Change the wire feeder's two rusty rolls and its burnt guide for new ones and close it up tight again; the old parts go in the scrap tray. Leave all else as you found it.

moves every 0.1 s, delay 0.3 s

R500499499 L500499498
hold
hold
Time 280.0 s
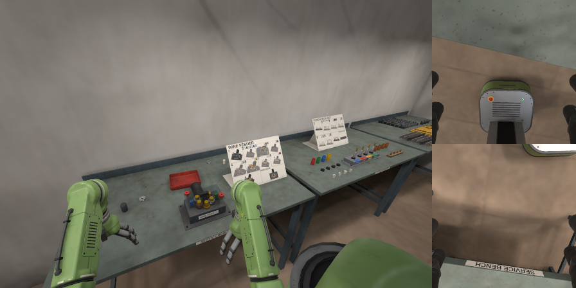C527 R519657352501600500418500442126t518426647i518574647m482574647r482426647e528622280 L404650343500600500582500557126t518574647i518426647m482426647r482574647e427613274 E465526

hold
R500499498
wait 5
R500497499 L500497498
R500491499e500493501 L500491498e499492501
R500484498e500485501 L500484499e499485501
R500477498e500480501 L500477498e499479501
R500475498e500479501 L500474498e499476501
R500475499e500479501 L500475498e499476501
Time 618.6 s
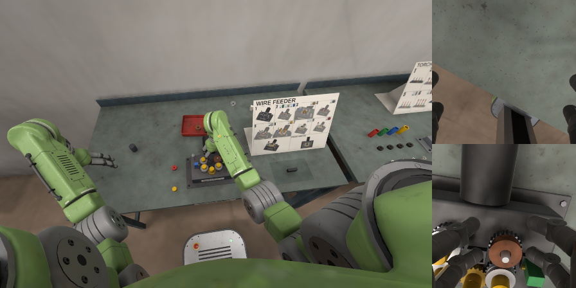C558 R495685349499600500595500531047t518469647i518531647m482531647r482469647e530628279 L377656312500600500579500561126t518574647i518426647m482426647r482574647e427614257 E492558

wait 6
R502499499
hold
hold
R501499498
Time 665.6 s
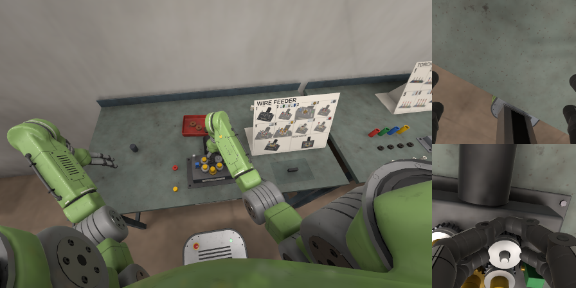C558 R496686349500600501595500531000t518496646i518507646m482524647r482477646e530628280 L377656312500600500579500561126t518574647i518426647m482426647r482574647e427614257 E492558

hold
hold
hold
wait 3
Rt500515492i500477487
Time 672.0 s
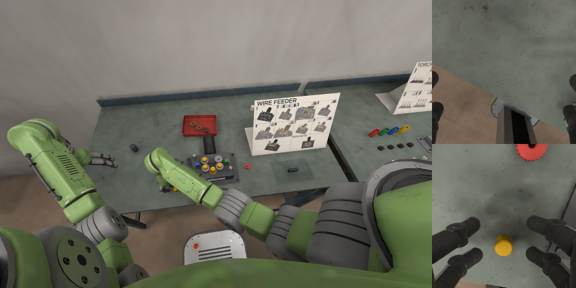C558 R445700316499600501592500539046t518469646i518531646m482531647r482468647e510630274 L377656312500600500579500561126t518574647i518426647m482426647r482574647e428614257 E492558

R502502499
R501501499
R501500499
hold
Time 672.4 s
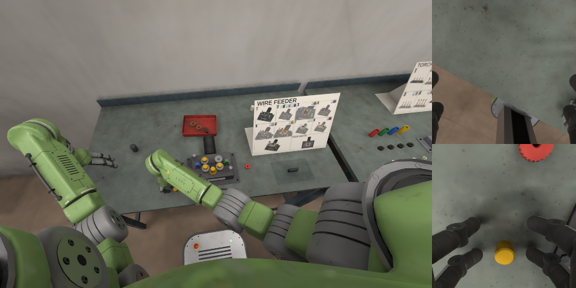C558 R445703316499600501592500539046t518469646i518531646m482531647r482468647e509630274 L377656312500600500579500561126t518574647i518426647m482426647r482574647e428614257 E492558

hold
Rm500488501r500512501
Rm500480495r500520495
Rm500480494r500520494
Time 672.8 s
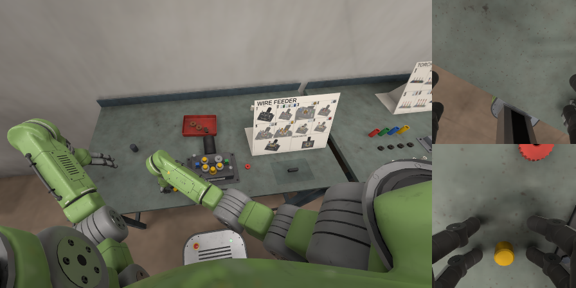C558 R445703316499600501592501539046t518469646i518531646m482531647r482468647e510630274 L377656312500600500579500561126t518574647i518426647m482426647r482574647e428614257 E492558

Rm500481493r500519493
Rm500482491r500518491
hold
Rm500482492r500518492
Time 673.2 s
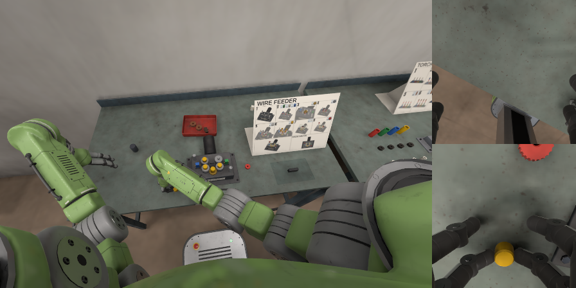C558 R445703316499600501592501539046t518469646i518531646m482517644r482483644e510630274 L377656312500600500579500561126t518574647i518426647m482426647r482574647e428614257 E492558

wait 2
R501493499
R502486499
R503477499
R503471499
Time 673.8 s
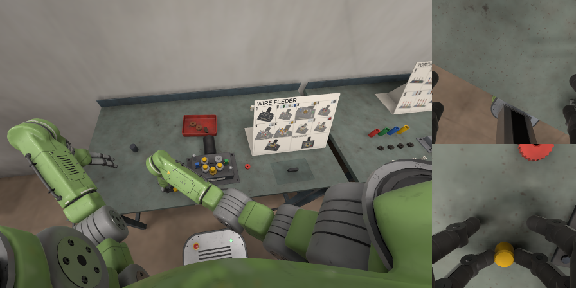C558 R445703316499600501592501539046t518469646i518531646m482516643r482484643e510630274 L377656312500600500579500561126t518574647i518426647m482426647r482574647e428614257 E492558

R502467499
R502467500
R506469501500501499500
R510470504500502499500
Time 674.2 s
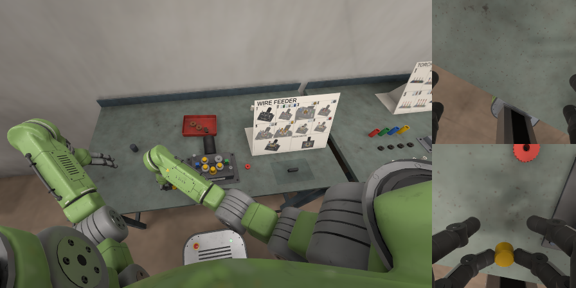C558 R446693316499600501592501539046t518469646i518531646m482516643r482484643e511629273 L377656312500600500579500561126t518574647i518426647m482426647r482574647e428614257 E492558

R516474507499503499500
R521478511499505500500
R523480513500505500500
R523482514500504499500
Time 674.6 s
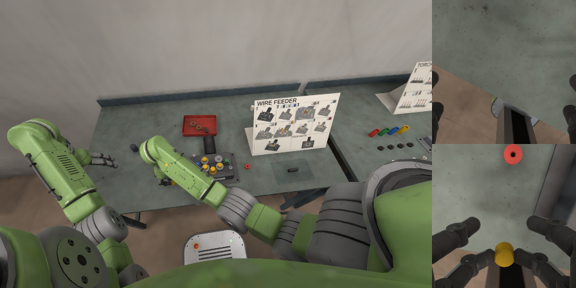C558 R448679318499600501593501537046t518469646i518531646m482516643r482484643e512626273 L377656312500600500579500561126t518574647i518426647m482426647r482574647e428614257 E492558

R524490515
R526498517500501499500
R527502518
R526501519
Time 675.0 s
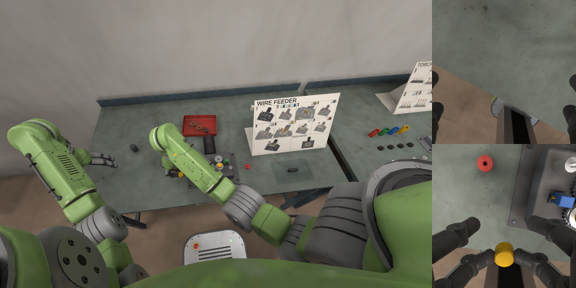C558 R457671324499600501595501531046t518469646i518531646m482516643r482484643e516624274 L377656312500600500579500561126t518574647i518426647m482426647r482574647e428614257 E492558

R526500518
R527499517
R528498517
R529498517
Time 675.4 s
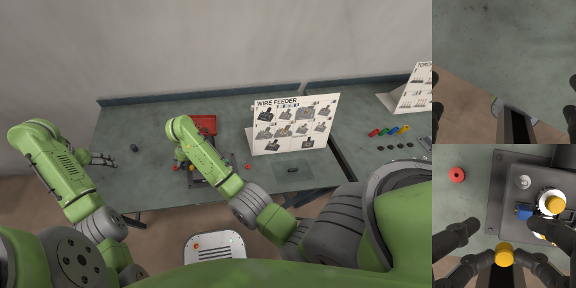C558 R469672332499600501595501531046t518469646i518531646m482516643r482484643e520624276 L377656312500600500579500561126t518574647i518426647m482426647r482574647e428614257 E492558

R529499517
R528499517
R527499518
R527500518
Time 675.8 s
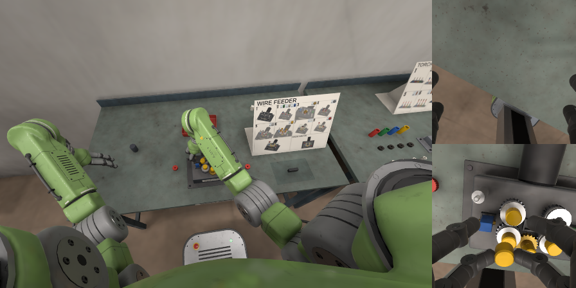C558 R480672340499600501595501531046t518469646i518531646m482516643r482484643e524623278 L377656312500600500579500561126t518574647i518426647m482426647r482574647e428614257 E492558

R526507512
R523515506
R514517501
R506515499
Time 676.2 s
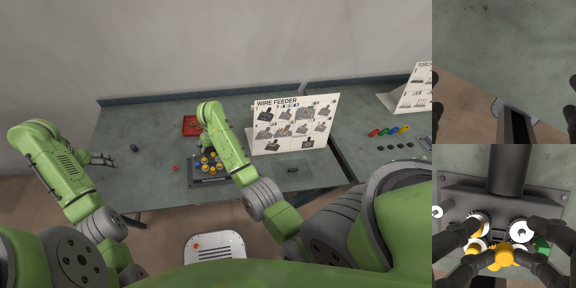C558 R492672348499600501595501531046t518469646i518531646m482516643r482484643e528623280 L377656312500600500579500561126t518574647i518426647m482426647r482574647e427614257 E492558

R502509499
hold
hold
hold
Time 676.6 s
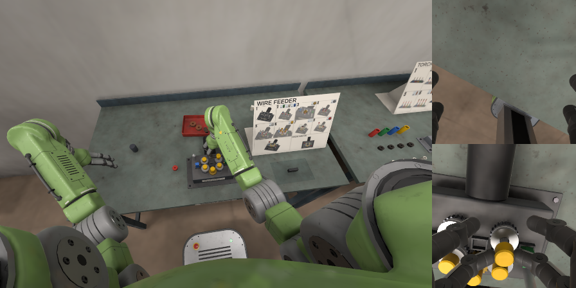C558 R497679349499600500595500531046t518469646i518531646m482516643r482484643e530625280 L377656312500600500579500561126t518574647i518426647m482426647r482574647e427614257 E492558

hold
R501500499
R501501500
R501502500
R501502500
R501502499
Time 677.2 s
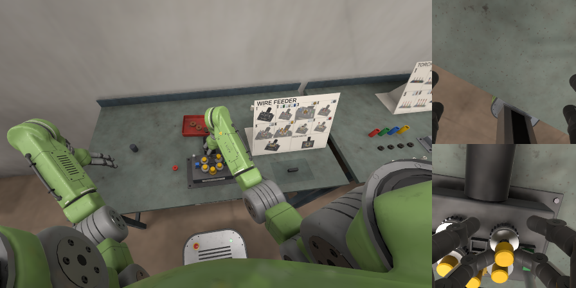C558 R497679349500600501595500531046t518469646i518531646m482516643r482484643e530626279 L377656312500600500579500561126t518574647i518426647m482426647r482574647e427614257 E492558

R501501499
R502502499
R502502500
R501502499
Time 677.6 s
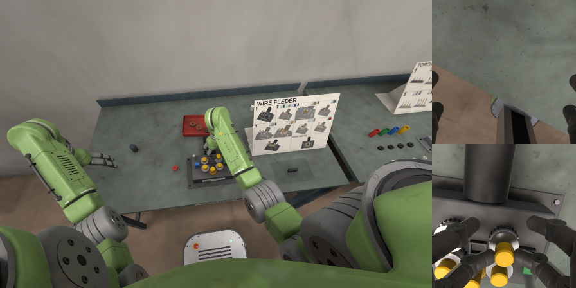C558 R497681349500600501595500531046t518469646i518531646m482516643r482484643e530626280 L377656312500600500579500561126t518574647i518426647m482426647r482574647e427614257 E492558

R501502499
hold
R502502500
R502503500
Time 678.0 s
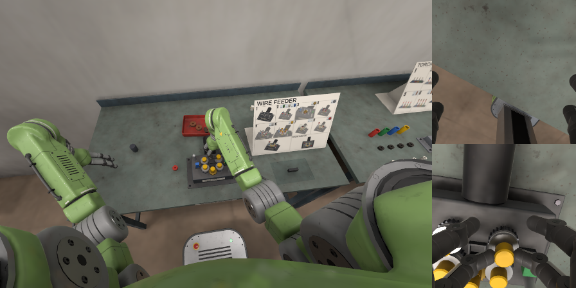C558 R497681349499600501595500531046t518469646i518531646m482516643r482484643e530626280 L377656312500600500579500561126t518574647i518426647m482426647r482574647e427614257 E492558

R502503499
R502502499
R502502500
hold
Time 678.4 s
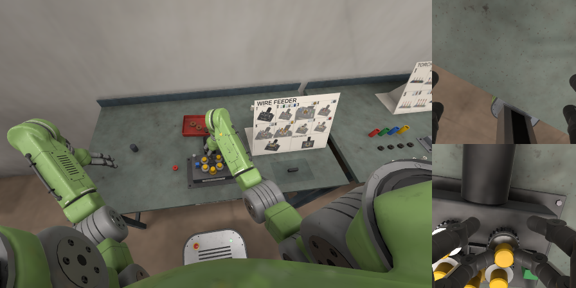C558 R497682349499600501595500531046t518469646i518531646m482516643r482484643e530627280 L377656312500600500579500561126t518574647i518426647m482426647r482574647e428614257 E492558

R501499499
hold
R502500500
hold
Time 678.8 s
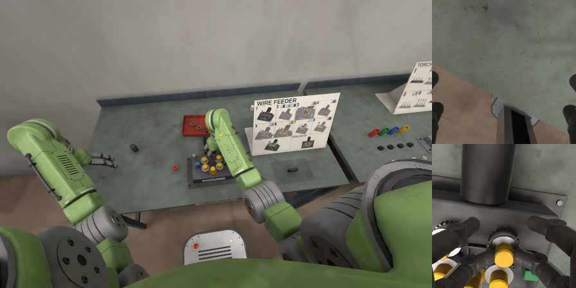C558 R497683350499600501595500531046t518469646i518531646m482515643r482484643e530627280 L377656312500600500579500561126t518574647i518426647m482426647r482574647e428614258 E492558

hold
hold
hold
hold
R501501499
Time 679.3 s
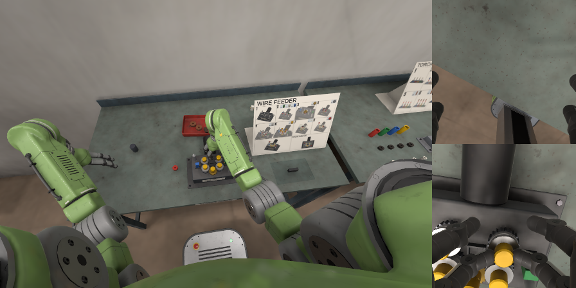C558 R497683349500600501595500531046t518469646i518531646m482515643r482484643e530627280 L377656312500600500579500561126t518574647i518426647m482426647r482574647e428614257 E492558

hold
R502502500
hold
R501502500
hold
